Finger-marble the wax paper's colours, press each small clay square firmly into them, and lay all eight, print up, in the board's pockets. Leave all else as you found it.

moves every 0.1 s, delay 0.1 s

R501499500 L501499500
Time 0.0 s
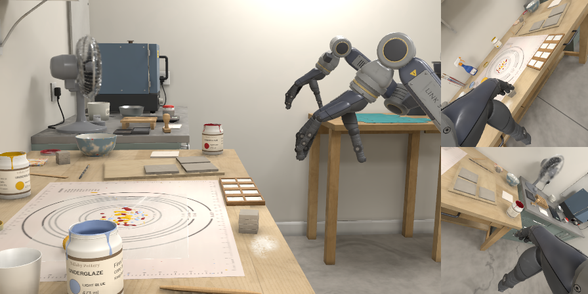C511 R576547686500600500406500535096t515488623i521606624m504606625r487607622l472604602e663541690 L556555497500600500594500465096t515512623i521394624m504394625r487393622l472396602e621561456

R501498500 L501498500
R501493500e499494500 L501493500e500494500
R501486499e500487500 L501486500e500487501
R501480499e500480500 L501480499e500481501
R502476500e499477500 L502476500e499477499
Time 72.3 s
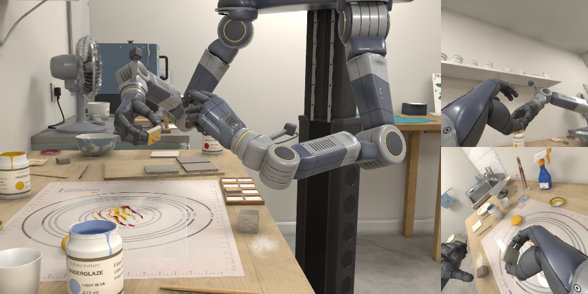C511 R461546529571543444431532435033t515522624i524570625m506570625r490542556l478542551e475550639 L485536518435508576538590523048t515485624i524421625m506421625r490460566l479461560e589556526

R510485505493507484500e521512503 L487495502509495502500
R510485505493507484500 L486496509505497501500
R510485505493506484500 L489498511
R510486505493506484500 L495499507
R511487504494505486500 L499499503
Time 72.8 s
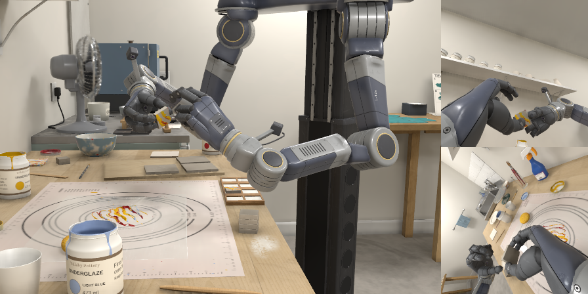C511 R466537531571509430434545439033t515522624i524570625m506570625r490542556l478542551e488556640 L479534521431500572535588533048t515485624i524421625m506421625r490460566l479461560e587557529

R513490499495504490500
R515494493497502493500
R516497489498501496500
R515498487
R514499488
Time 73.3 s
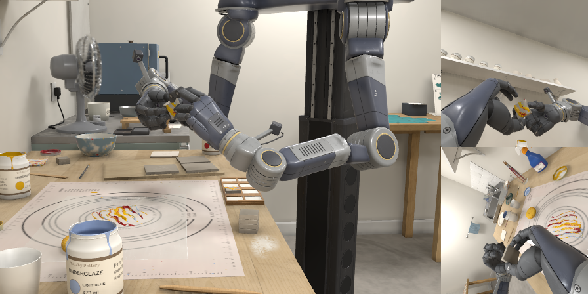C511 R473534526569500428437548439033t515522624i524570625m506570625r490542556l478542551e495558637 L479534521431500572535588533048t515485624i524421625m506421625r490460566l479461560e587557529

R511500490
R507500495
hold
R501499501
hold
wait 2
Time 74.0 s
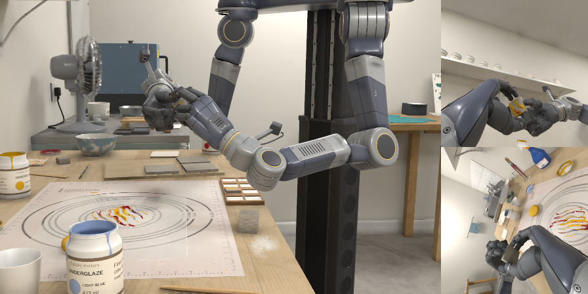C511 R476534523569500428437548439033t515522624i524570625m506570625r490542556l478542551e494558637 L479534521431500572535588533048t515485624i524421625m506421625r490460566l479461560e587557529

hold
R500500501
R500500502
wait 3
L500499501t500491500i500509500m500508500
Lt500497500i499501500m500501500
L501499501t500493499i499503500m500503500r500500499l500500499
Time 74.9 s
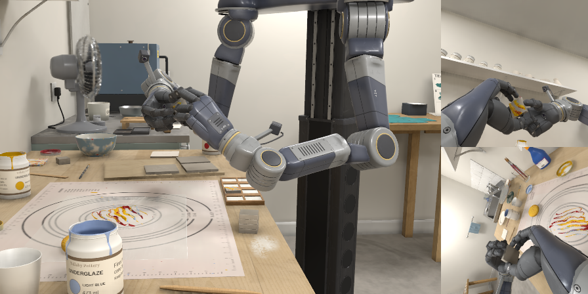C511 R476534524569500428437548439033t515522624i524570625m506570625r490542556l478542551e494558637 L479534521431500572535588533039t515480625i524426625m506426625r490460566l479461560e587557529

Lt500496500i500505500m500505500r499500500l500500499
Li500505500m500505500r499500500l500499500
Lt500502500i500505500m500505500r500500501l500500501
Lt500496499i500501499m500501499r501500500
Lt501490498i500503499m500503499r500500498l500500498
Lt501483496i499505498m500505498r500500497l501500497
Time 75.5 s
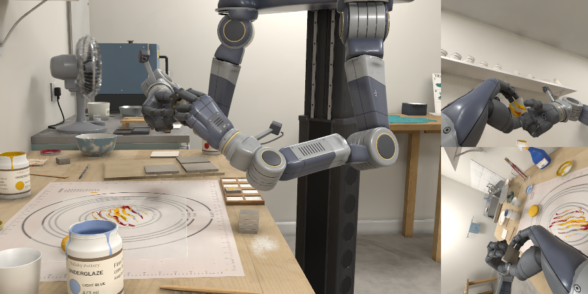C511 R476534524569500428437548439033t514522624i524570625m506570625r490542556l478542551e494558637 L479534521431500572535588533035t515478624i524429625m506428625r490460566l478461560e587557529

Rt502512498i499494499m500495499r500501500 Lt501485497i499506499r500500497
Rt500504500i500498500m500498500 Li499507499m500506498r500500497l501499497
R500500502t500499500i500501500m500501500r500499500 Lm500507498r500500497
Rt500498500i500502500m500502500r500499500 Lr500500497l500500498
R499499502t500497500i500503500m500503500 L502499500r500500497l500500498
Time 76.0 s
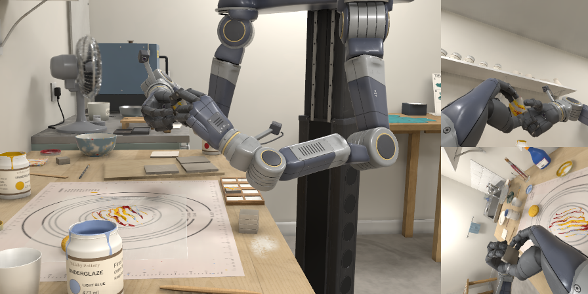C511 R476534524569500428437548439037t515520624i524571626m506572626r490542556l478542551e495558637 L479534521431500572535588533033t515477624i524429625m506428625r490460561l479460555e587557529

R494499508t500496500i500504500m500504500 L508499495
R487500515501501500500t500494500i500507500m500507500r500500503l500500503e498499506 L513501491498501500500r500499497l500499498
R478502524503502501500t500496500r500499504l500499503 L514504494493504499500
R470504532506503501500r500499507l501498506 L513507501488507498500
R465506536510506501500l500499504 L511510506485508497500r500499499l500499498e503491480
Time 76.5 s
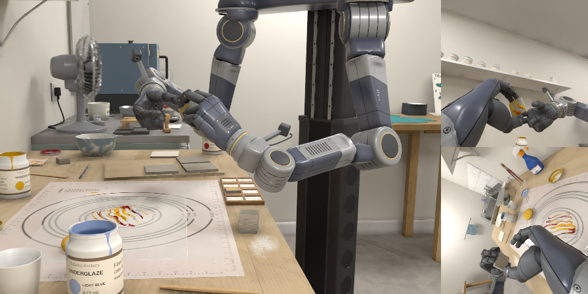C511 R466535534567504426434550444050t514514624i524579626m506579626r490541561l478540554e495558640 L484536518435508576537590522033t515477624i524429625m506428625r490459557l478459552e588556526

R464508537513508502500r500499504l500500503 L509510509484509497500
R464509537514508502500r500500502l500500502 L508510511484510498500
R465510536514508502500r500500502e483492515 L508510511485510498500t502486497r499499499
R464510536515509502500e481490517 L508510511484509497500
R464510536515509502500l500500501e481489516 L509510511484509497500
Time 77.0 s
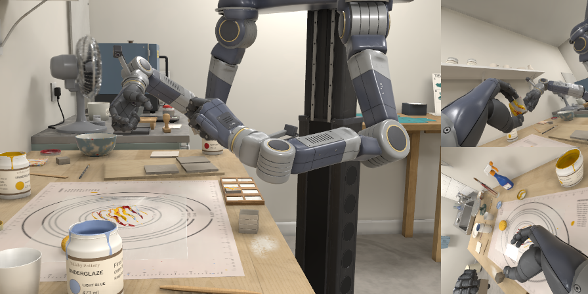C511 R445541553554526420426560469050t514514624i524579626m506579626r490540565l478540558e488555647 L489543524450534579543590488033t515477624i524429625m506429625r490458556l478458551e589551517

R465509537514508502500e482489515 L509510511484509498500
R466509537514508502500e484488515 L508510511484509498500
R467509538515509502500l501499501e485488514 L508510511484509497500
R469510539515509503500e486488514 L509510511485510497500
R470510540515509503500e488488514 L509510511485510497500
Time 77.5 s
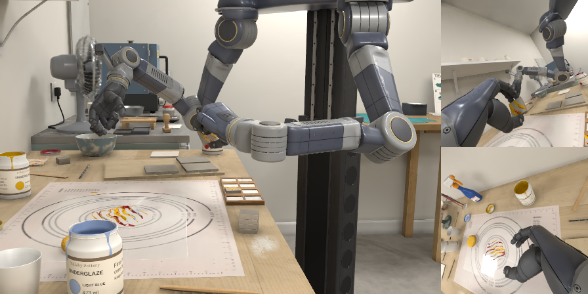C511 R426548574540549423421561499050t514514624i524579626m506579626r490540566l479539560e480549655 L494550529465559573542579455033t516477624i524429625m506429625r490458556l478458551e589547509

R471510540515509502500e489487514 L508510512484509498500
R472510541515509502500e490487513 L508511512484509498500
R474510542515509502500e491488513 L508511512484509497500
R474509542515509503500e492489512 L508510512484509497500
R474509542515509503500e493489511 L509510512485509498500
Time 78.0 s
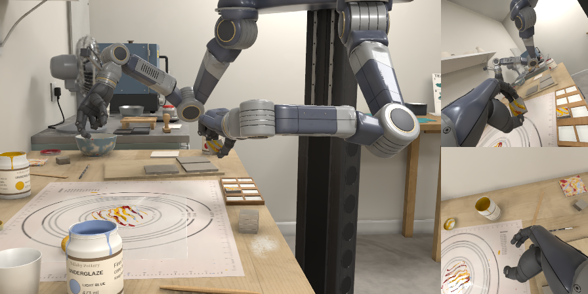C511 R410555598525571434421555529050t514514624i524579626m506579626r490540566l479539560e476542662 L499557535480580556535559427033t516477624i524429625m506429625r490458556l478458551e588542504

R474510542515509502500e493488510 L509511512485509498500
R475511542515509502500e492488510 L509511513484509497500
R475511542515509503500e492488509 L509511513484509497500
R474510542515509503500e492488507 L509511513485509498500
R474510541515509503500e491488505 L509511512485509498500
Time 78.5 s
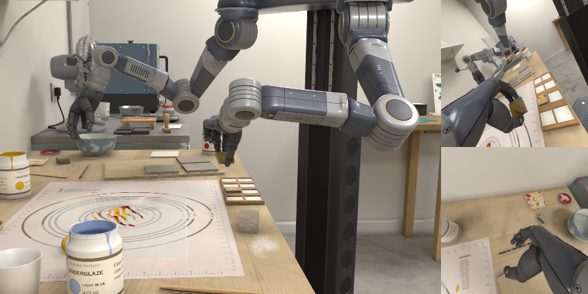C511 R395561622513588453427540555050t514514624i524579626m506579626r490540566l479539560e472536668 L503564541491594533522534409033t516477624i524429625m506429625r490458556l478458551e585537499

R474510541515509503500e490488504 L509512513484510497500
R474510541515509502500e489488503 L509512513484509497500t500486497r500499500
R474509541515509502500e488488501 L509513512485509498500
R474508542515509503500e488487499 L508520510487508498500
R474507542515509503500e487486498 L507526509490506498500
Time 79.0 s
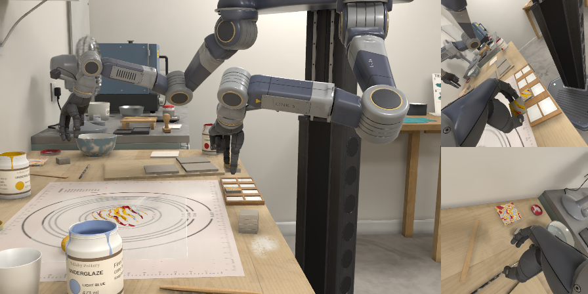C511 R380567646503598478437519575050t514514624i524579626m506579626r490540566l479539560e466529669 L508573546499600505507505400033t515477624i524429625m506429625r490457556l478458551e579533495

R474506541515509503500e484485495 L505524505494503499500
R476506538514509502500e483486492 L502517501
R484513526510507501500 L501509500
R493521512506505501500
R498522503
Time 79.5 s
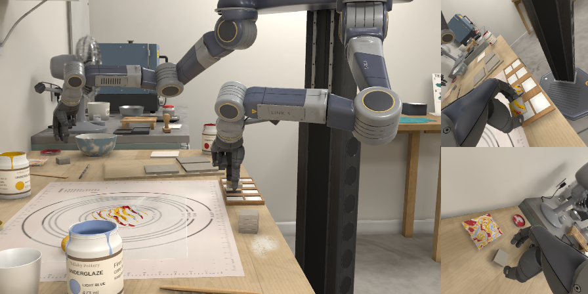C511 R369576664500600499448500585050t514514624i524579626m506579626r490540566l479539560e459524665 L509581547500600500504500400033t515477624i524429625m506429625r490457556l478458551e578535497

R501517500 L502499500
R502509500
R502502499500500500500
hold
hold
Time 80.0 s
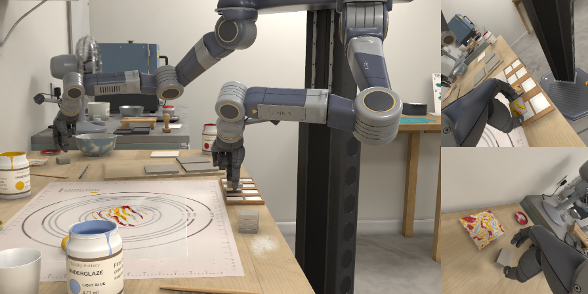C511 R369580664500600500448500585050t514514624i524579626m506579626r490540566l479539560e459525664 L509581547500600500504500400033t515477624i524429625m506429625r490457556l478458551e578535497

R501499500
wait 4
R502498499
L502500499
hold
R502499500
hold
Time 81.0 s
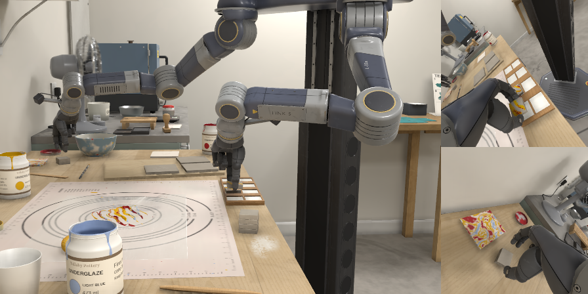C511 R369579663500600500448500585050t514514624i524579626m506579626r490540566l479539560e459525664 L509581547500600500504500400033t515477624i524429625m506429625r490457556l478458551e579535497

hold
R502506500500499500500 L502506499
R502513501500498500500 L502512498
R502515501500498500500 L502512499
R502512500500498500500 L502510500
R502509500 L501507500
